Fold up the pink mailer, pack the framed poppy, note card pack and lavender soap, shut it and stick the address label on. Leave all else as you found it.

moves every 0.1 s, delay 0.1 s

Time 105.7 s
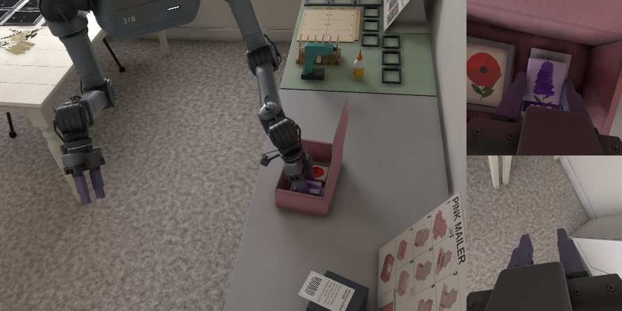C543 R384729458513582444447458426036e367724570 L529775497532594489467500406055e501719593

L500499501
L500493500
L500486500
L497472501
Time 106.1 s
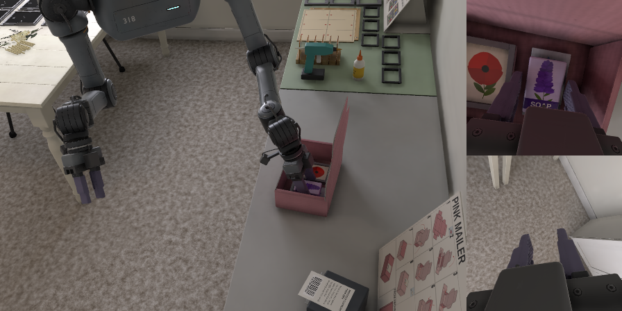C543 R384729458513582444447458426036e367724570 L529773498532594489467500406060e502719593

L492458503
L481456509500500499500
L471462514499500498500
L469475516
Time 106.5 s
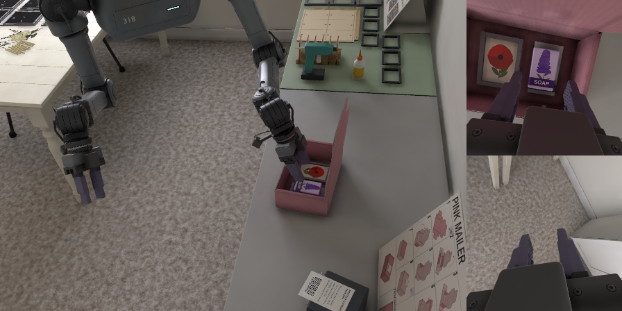C543 R384729458513582444447458426036e367724570 L523755500534593488467499406060e506717595

L474487513500500499500e508497505
L485494507e503499502
L495498502e501500500
Le499500499
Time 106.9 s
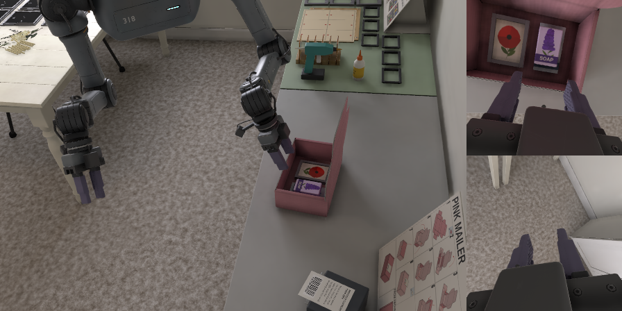C543 R384729458513582444447458426036e367724570 L514750504535593487467499406060e511716598

hold
hold
B501498505
B504495514
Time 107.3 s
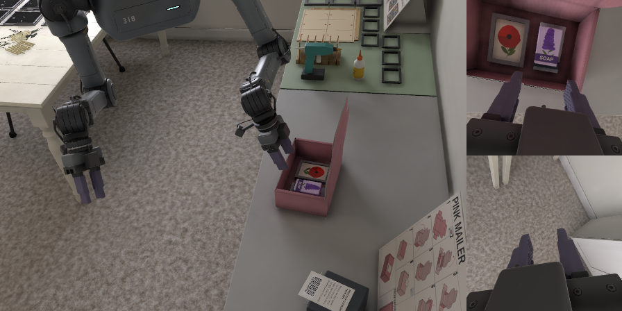C543 R384729458513582444447458426036e367724570 L514750504535593487467500406060e511716598

B506491525
B509487535
B512483545
B514481553
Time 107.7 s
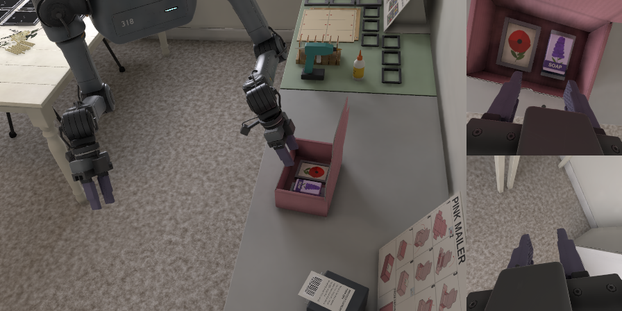C543 R396729450519582446456458421036e366724559 L519750510536593491477500403060e506716602

B516478561
B518476567
B519475571
B520474575
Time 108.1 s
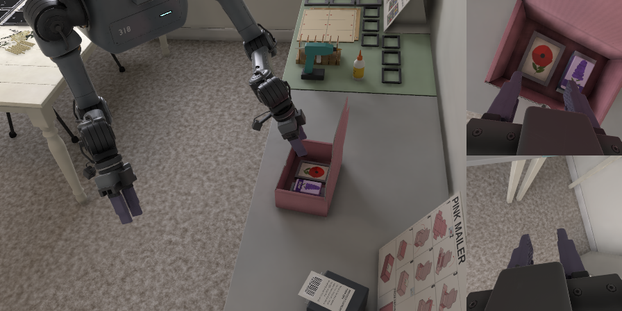C543 R416729439528582450470458414036e367724544 L528750519537593497495499400060e500716608

B520473577
B520473577
B520473575
B520474573
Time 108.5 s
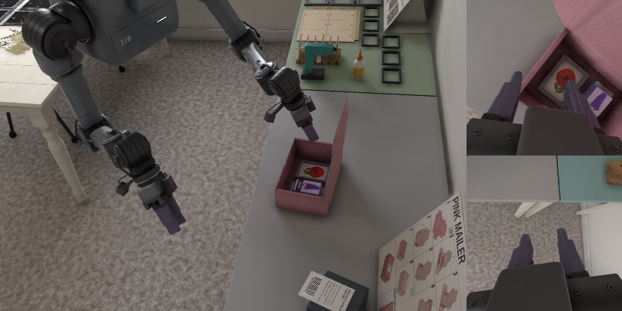C543 R446729431539582458491458410036e374724521 L536750535536593506518499402060e488716614

B518476569
B516478562
B515480555
B513483547
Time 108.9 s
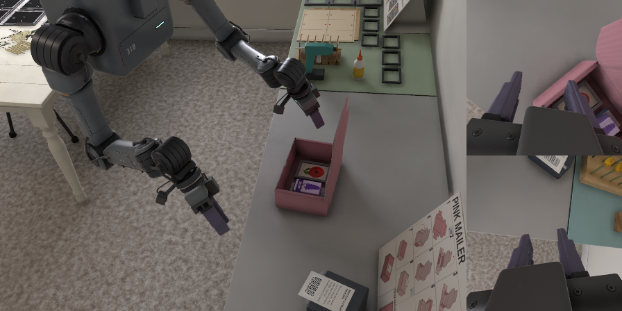C543 R474729429547582467510458410036e385724502 L540750550534593514538499408060e476716618

B510486538
B506491529
B503497519
hold
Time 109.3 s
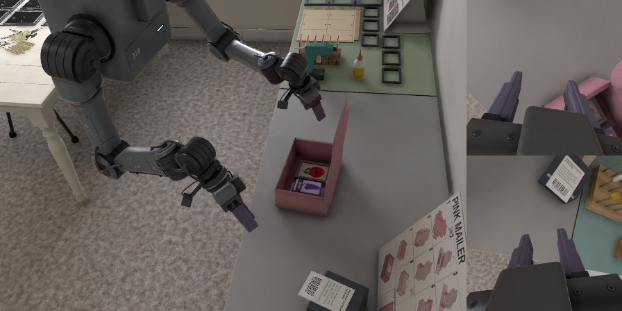C543 R488729431550582472520458411036e393724493 L540750558533593517548499412060e469716618

hold
hold
hold
hold
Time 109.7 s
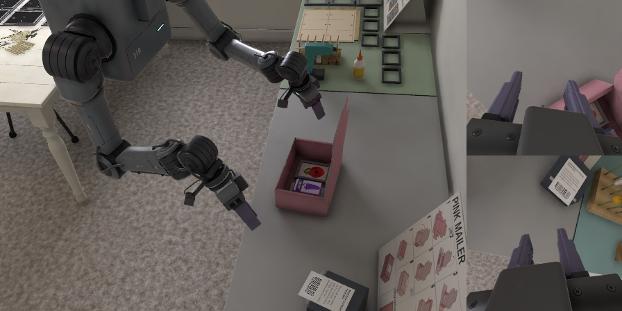C543 R489729432551582473520458412036e394724493 L540750559532593518549500413060e469716619

hold
hold
R504499504500498501500 L501499500503506497476
R510497510499494503500 L503497500507514494500
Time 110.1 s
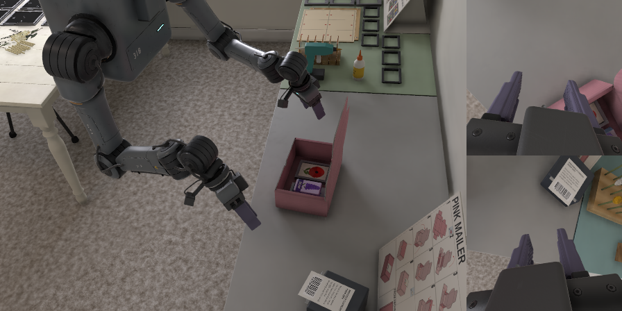C543 R489729432551582473521458412036e394724493 L541750559533593518548500412060e469716619

R517495517498490506500 L505495501512525490500
R522494522497488508500 L507493501516533487500
R525492525497486508500 L508492501519538485500
R526492525498485508500 L508492500519538485500
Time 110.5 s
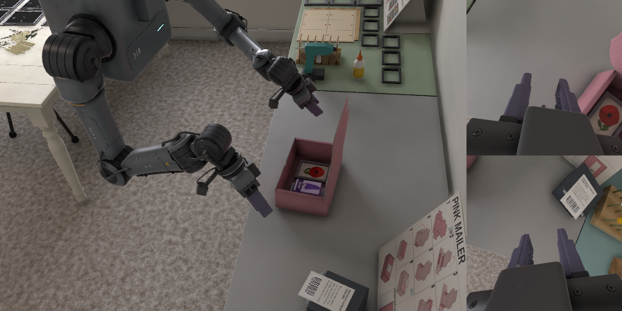C543 R497727440546586477538457418036e398724486 L543747559555581518509516402036e476709630

R522494521499488506500 L506494501515531489500
R515496515499491505500 L504495500510524492500
R511497512499493505500 L502497499509521493500
R513497512499494504500 L504496500509521494500
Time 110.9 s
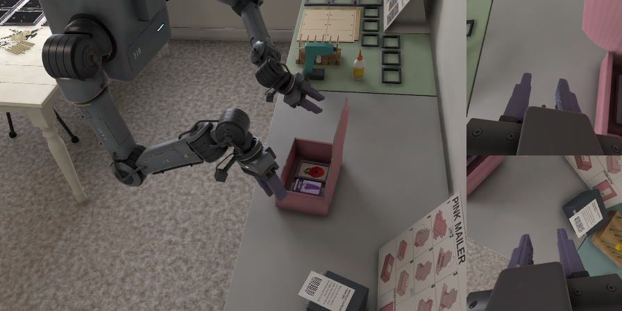C543 R505724449542589482556460427036e408723483 L545745560573568506471539413036e491690643

R515501511500494504500 L507493501510528495500
R514506509502495504500 L507493502511537497500
R512511505504499503500 L510492502511543500500
R510515500505502503500 L509491501510545504500e491460532
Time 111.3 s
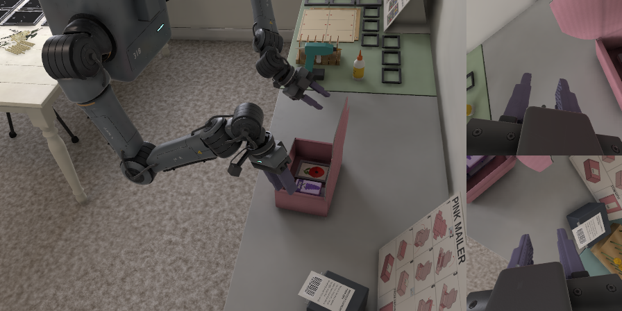C543 R511726454537592486563464432036e415721482 L549742560574564480438554443036e501668650

R512516497504499503500 L512490499512543508500
R518515496502494504500 L519490498516539510500
R527512496499484506500 L526493494522529513500
R535509497496475508500 L532495489528519514500
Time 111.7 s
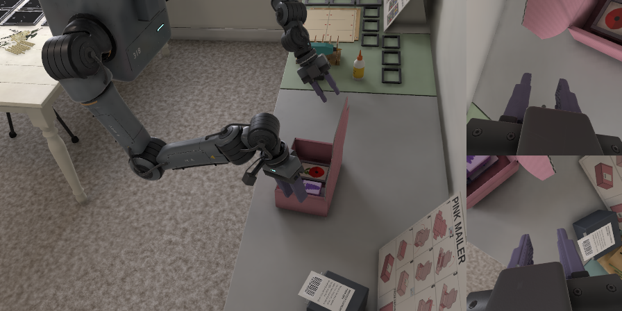C543 R518733453531595492570472434036e421719484 L555738561544579458413550502036e500653657

R537506502498473509500 L529494480527513514500
R532504511502477509500 L517495471521509516500
R524503521506485507500 L502497465513505515500e521491426
R517501527508493505500 L490498461505502513500e511495443
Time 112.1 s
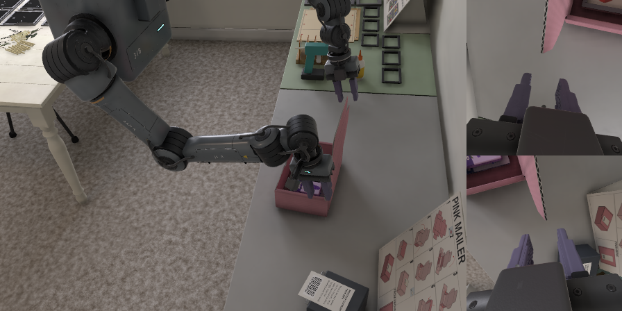C543 R533736457520598502592482465036e439710482 L566736551517597482408522531036e517647628

R510500526506498503500 L487500467501501509500
R506501519503500502500 L491501478500500505500
R504500510 L495501488500500502500
R502499504 L498500495
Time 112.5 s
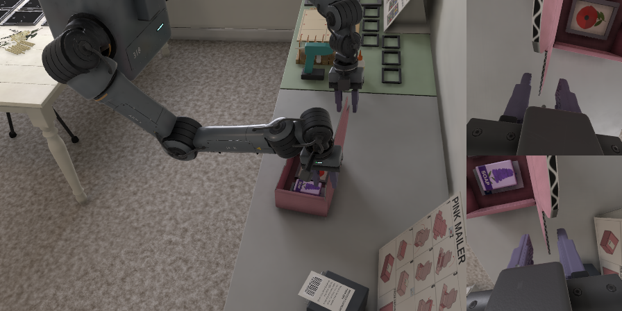C543 R537736467514598510594490467036e445705486 L562736539506598483406511533036e520646610

hold
hold
R500500500500500500464 L500500500500500500464
hold
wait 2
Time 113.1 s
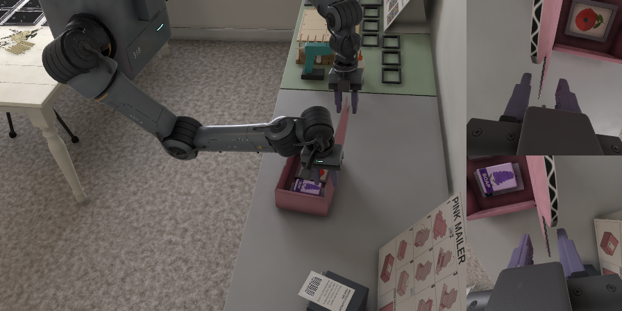C543 R537736467515598510594489467036e446705486 L562736538505598483406511533036e520646609

hold
hold
hold
L501500500500500500500
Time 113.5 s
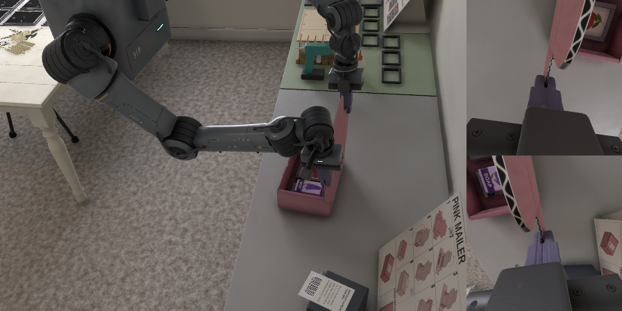C543 R537736467515598510594489467002e446705486 L562736539505598483406511533002e520646609

hold
R498500501500504499500 L498500501499496499500
R493500503500511496500 L493500502498489497500
R488501506501522495500 L487501504496478497500
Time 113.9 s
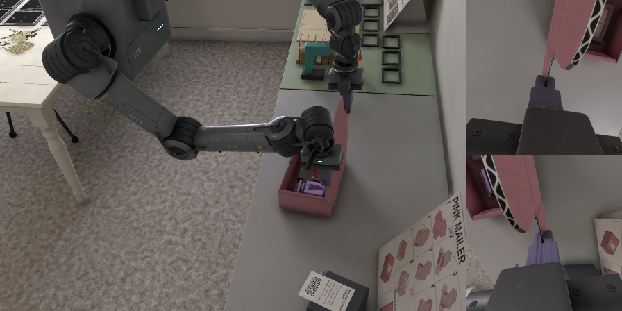C543 R537736467515598509593489465002e445706486 L562736539506598483405511531002e520647610

R483502510503534494500 L480503505494466498500
R483503514505542493500 L478503502492458499500
R484503517506547493500 L477503499490453499500e496512513
R488503518508548494500 L479503494490452501500
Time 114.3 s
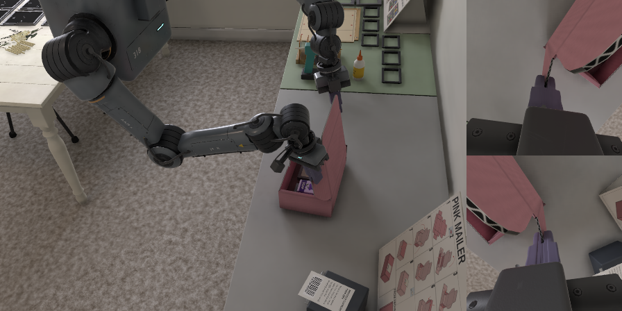C543 R530736471528596503564484425002e432714488 L554737540519596480403516482002e518652621

R492503519509548494500 L481503491489452502500
R496503519509545494500 L484503488490454502500
R498503518509542495500 L486503488490458502500
R497504515507533493500 L487504491490467500500e499510484
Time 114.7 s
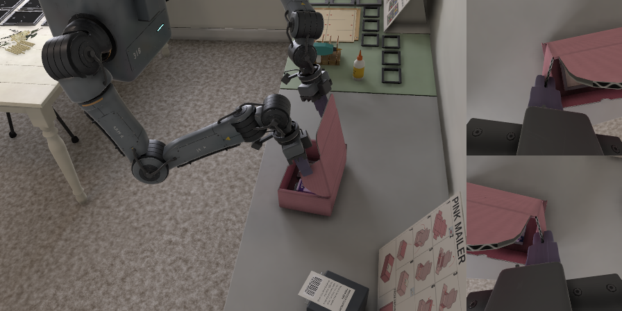C543 R525738479535593491496492400002e422718478 L546738536533593484441507420002e517658619

R494507512504522491500 L487507495491478496500
R488513510500512487500 L484513501492488490500
R482518510495504481500 L481519505491496483500
R480520510492500479500e473489448 L479520506491500480500e491516520
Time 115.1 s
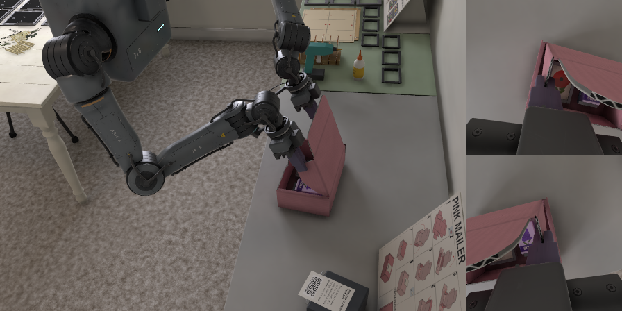C543 R523741485545588483460503409002e417718467 L540741534545588485474497404002e516664616

R484517508493500482500e489485457 L483517505493500482500e496504513
R491514505495499486500e497490477 L489514502494500486500
R493513505495499488500e501494489 L492512502495501488500
R493512505495499490500e501497496 L492511502496501490500e510478472
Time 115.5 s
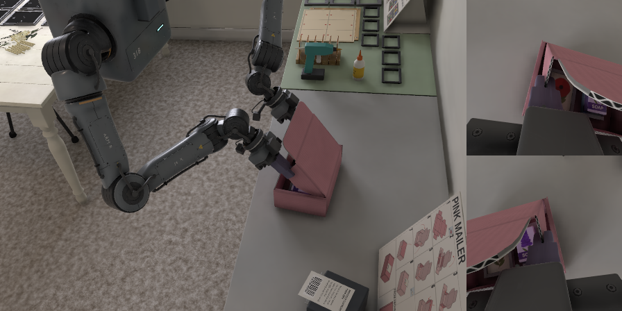C543 R516748487567569475460506409002e411713449 L532749535569569477474494404002e515666621

R495509503496499492500e499500501 L495509502497500493500e506485472
R498506503498499496500e499501501 L498505503499501496500e504490481
L501501501500500499500
hold
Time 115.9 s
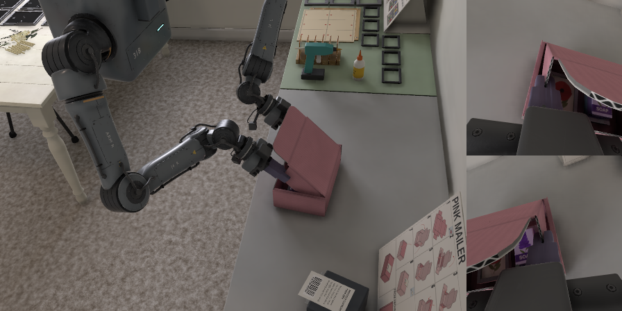C543 R513752488576559472461506408002e411712448 L530752537577559474472494404002e519657609

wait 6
R500500500500500500500
hold
hold
hold
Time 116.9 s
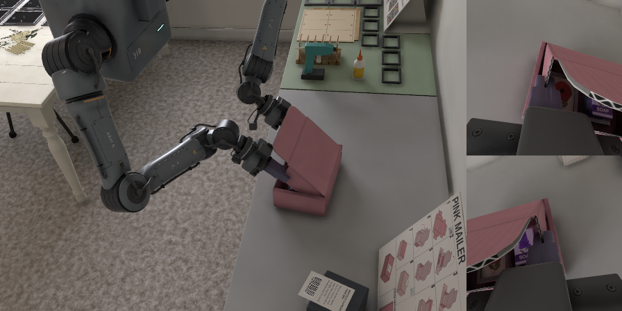C543 R513752488576559472461506408002e411712448 L530752536577559474472494404002e519657609

R500500500
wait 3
R500500500500500500540
R500500500500500500540
R500500500501500500540
R500500500501500499540 L500500501
R500500500500500499540
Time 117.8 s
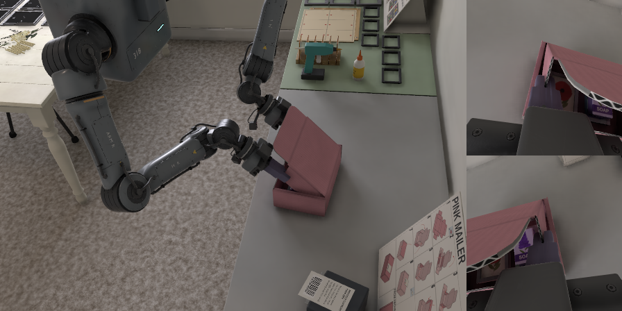C543 R513752488575559472461506408006e411712448 L530752537576559474472494404002e519657609

R500500501500500500540
R500500501500500500540
R500500500500500500534
hold
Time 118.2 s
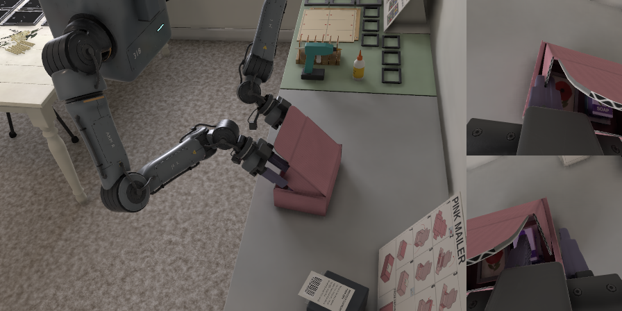C543 R513752488576559472461506408042e411712448 L531752537577559474473494404002e519658610

hold
hold
hold
R499499500
R493495502500499501500
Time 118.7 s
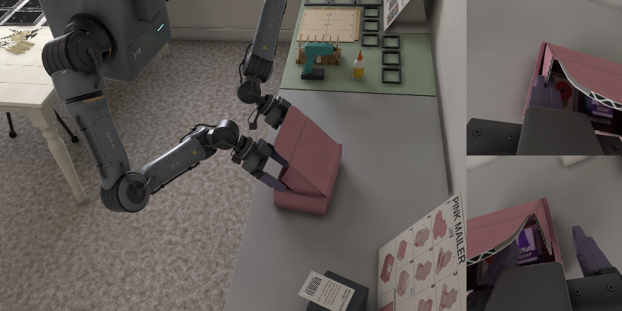C543 R513752488576559472461506408076e411712448 L530752537577559474473494404002e519658610

R485490503498497502500
R477483497492491506500
R471478489485485511500
R471476478479479516500e498474463
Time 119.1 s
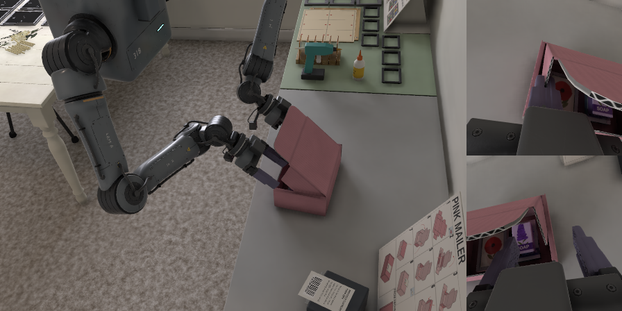C543 R507747488575561474467499405076e410710444 L530752537577559474473494404002e519658610

R474476475477475520500
R483476482483478519500
R491476494489482516500
R493477500493485514500e475521522
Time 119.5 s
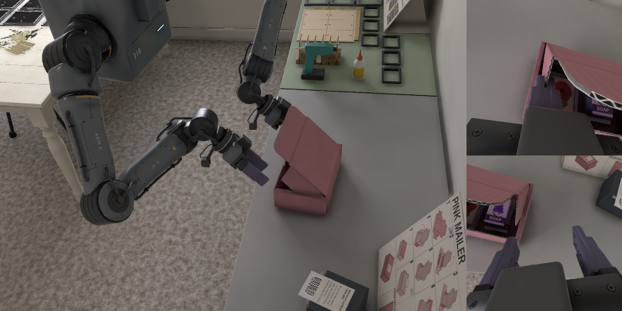C543 R496735478565573478508464407076e401703431 L530752536576559475473494404002e519658610

R498471507494484515500e497523529
R505464517495481517500e526519530
R507472515497486512500e531510519
R504488507499494505500
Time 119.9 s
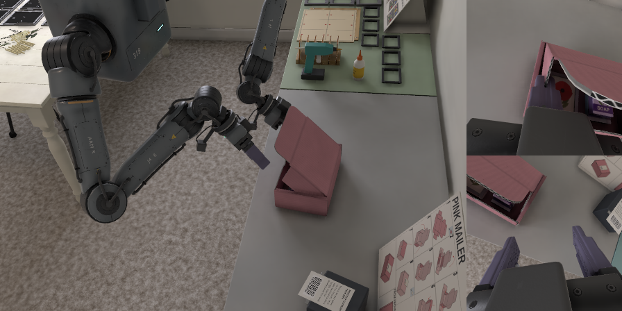C543 R495723482553583485537461416076e403710441 L530752537577559475473494404002e519658610

hold
hold
hold
hold
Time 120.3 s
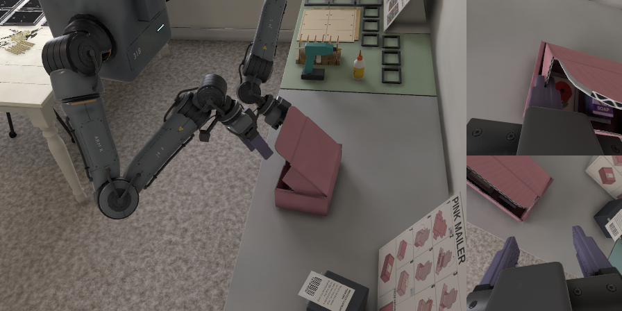C543 R496720484550586487544462418076e406711443 L531752537577559475473494404002e519658610

R507496513498492498500
R517491528494482497500
R532488543485473500500
R542488549476469504500
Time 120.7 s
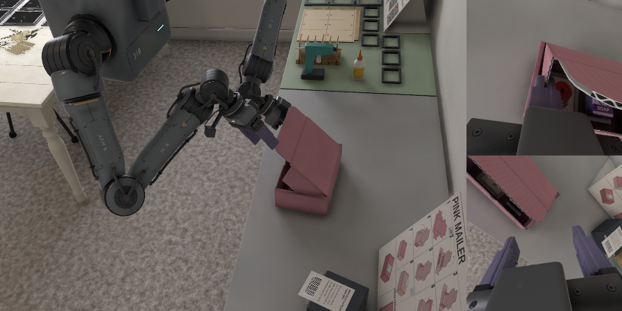C543 R501718492554584491557456431076e409712447 L530752537577559475473494404002e519658610

R539490542476474506500 L501500500
R529495528481483506500e546484516
R519505512489491504500e523491510
R513513501e503502506
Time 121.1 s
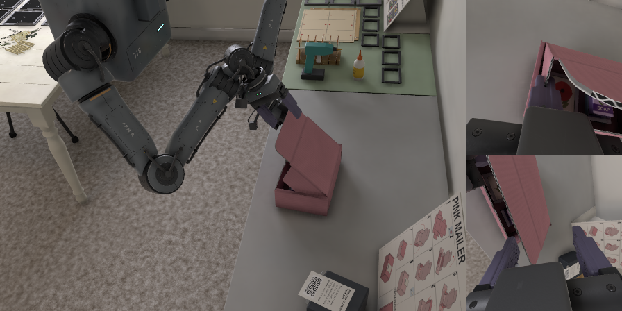C543 R516715509553583482577444471076e433707456 L531752537577559475473494404002e519658610

R507514498e495506504
R505510497
R503506498
R501505499
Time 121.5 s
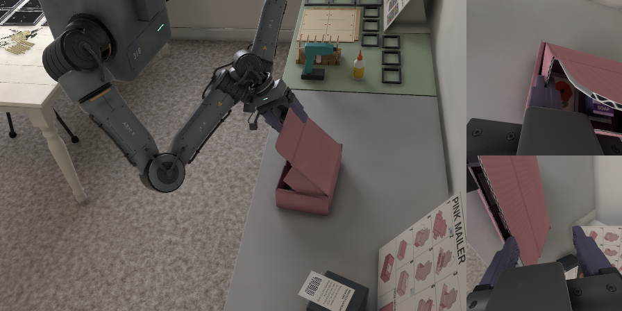C543 R519720508552583482578445472076e434708459 L531752537577559475473495404002e519658610

R501504500
hold
hold
hold
hold
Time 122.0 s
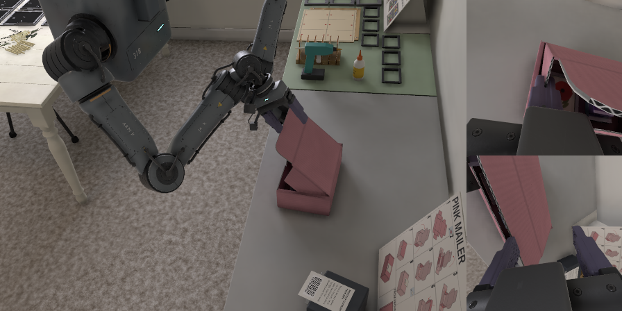C543 R519720508552584482579445472076e433708459 L531752537577558475473495404002e519658610

L498500500499501501524
hold
hold
hold
hold
